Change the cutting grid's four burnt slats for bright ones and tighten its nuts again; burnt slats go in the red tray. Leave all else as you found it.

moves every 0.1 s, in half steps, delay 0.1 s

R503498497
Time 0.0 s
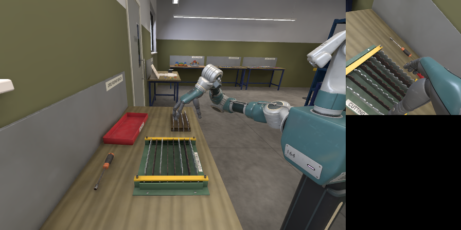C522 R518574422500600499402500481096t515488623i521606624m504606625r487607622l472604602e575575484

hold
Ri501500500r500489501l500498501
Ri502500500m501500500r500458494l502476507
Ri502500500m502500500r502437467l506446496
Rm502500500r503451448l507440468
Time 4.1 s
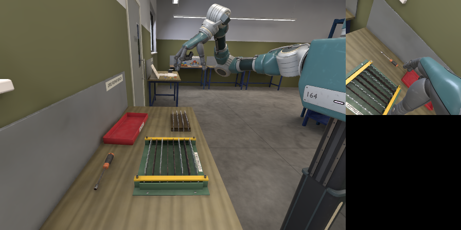C522 R518518423500600499402500481096t515488623i523606624m506606625r490540566l478539560e575519484

hold
hold
R503498497 B503495506
B508487517
B515478530
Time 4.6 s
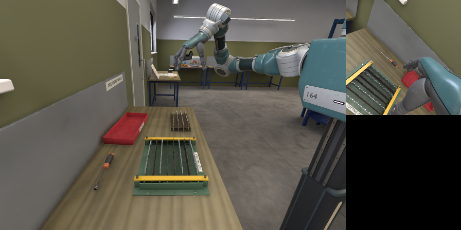C522 R515517421499600499402499478096t515488623i523606624m506606625r490540566l478539560e571519485

B520470540
B524464548
B527461552
R502498493 B528460553
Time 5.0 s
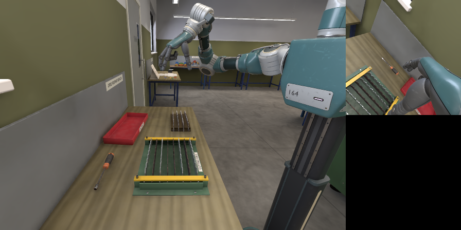C522 R497518418500600499406500466096t515488623i523606624m506606625r490540566l478539560e544519487

B526462552
B523466548
B520471540
B515478529
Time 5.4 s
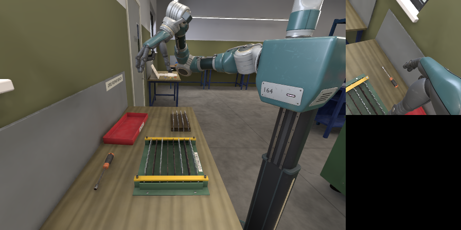C522 R477518408500600499412500452096t515488623i523606624m506606625r490540566l478539560e514519484

B509486518
hold
hold
hold
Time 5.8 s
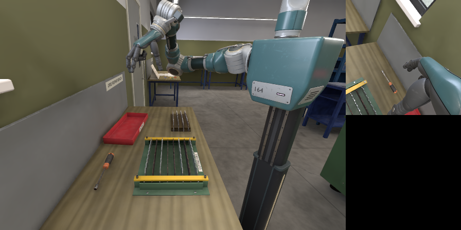C522 R475517407500600499413500450096t515488623i523606624m506606625r490540566l478539560e508519484

hold
hold
hold
hold
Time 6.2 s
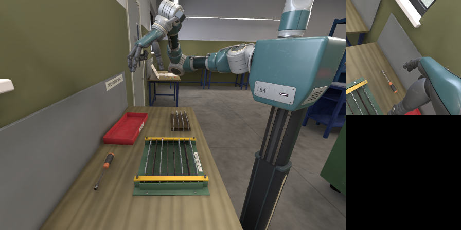C522 R475518407500600499413500450096t515488623i523606624m506606625r490540566l478539560e508519484

hold
R506498498
hold
R505500494498500499500
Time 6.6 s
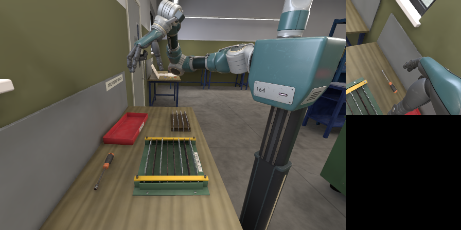C522 R475517407500600499413500450096t515488623i523606624m506606625r490540566l478539560e508519484

R505500490494502495500
R506502484492504494500
R508504479487504491500
R512506471484506488500
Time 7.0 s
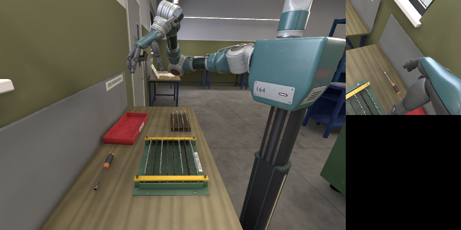C522 R476518404505600493412501452096t515488623i523606624m506606625r490540566l478539560e508520483

R513506467481508485500
R516506462478508482500
R517506459475510478500
R520506456471512473500
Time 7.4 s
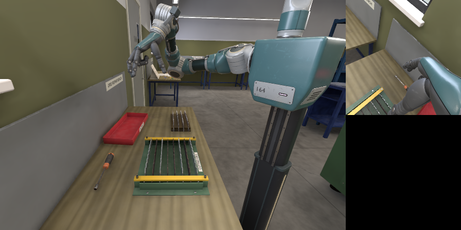C522 R479520396518595476410506457096t515488623i523606624m506606625r490540566l478539560e507523481

R521504452468514470500e504516499
R523502449466516464500e504516499
R524500447465518458500
R524496447465520454500
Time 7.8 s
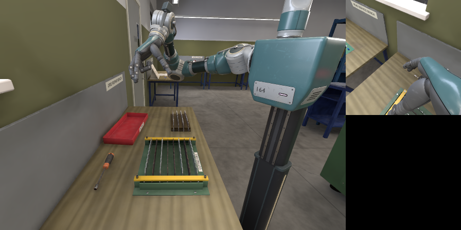C522 R484520384537579451409521465096t515488623i523606624m506606625r490540566l478539560e507528480

R524494447464522448500
R524490447464524442500
R523486451464524436500e508532493
R518482455465524431500e509530495
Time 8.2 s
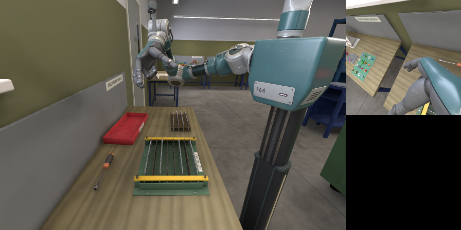C522 R489516371554536424422555471096t515488623i523606624m506606625r490540566l478539560e507535477

R513482459465526425500
R508480462467526418500
R502478466467524412500
R496480472468522405500
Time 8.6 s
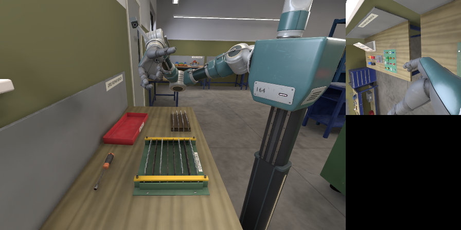C522 R490510364547489412455583466096t515488623i523606624m506606625r490540566l478539560e509543474

R487482479470520400500
R479482485471518396500
R473484487468518391500
R465484487460516387500e535562477
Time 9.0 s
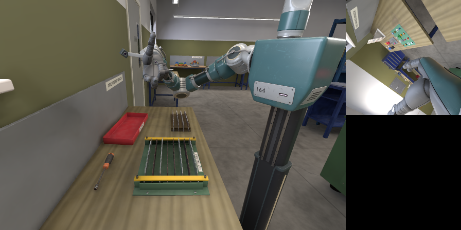C522 R483504361507445416518583447096t515488623i523606624m506606625r490540566l478539560e514552472

R460482491450514388500e540572467
R457480496444514396500e542570465
R458484506441514407500e543566462
R457490517439514414500e546562459
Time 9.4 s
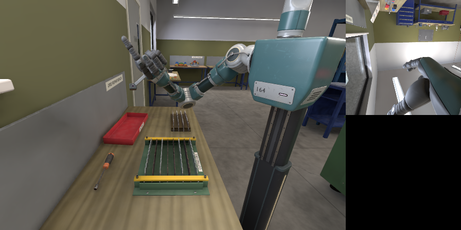C522 R471500362449434445557523421096t515488623i523606624m506606625r490540566l478539560e522567465

R455502526440514416500e550558458
R456516534438512418500e553556455
R459532544434512419500e558554456
R462546549432512420500e560550455
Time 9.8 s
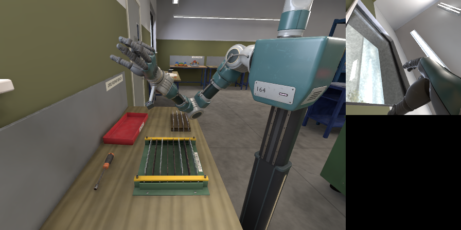C522 R459505371411461477541451423096t515488623i523606624m506606625r490540566l478539560e533578456

R467560551431512422500e560544455
R474570554430514427500e558540456
R480574552434518434500e554532457
R488572550439522441500e542524458
